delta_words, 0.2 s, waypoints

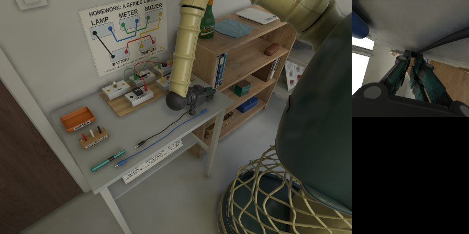R 162 617 758, 68 37 63, -68 0 74, 11. Base. Camera 647, 0 72 70, 100 0 0

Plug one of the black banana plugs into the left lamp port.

R left 3 up 19 tipnear 2 tipleft 1 close 11 B500500500
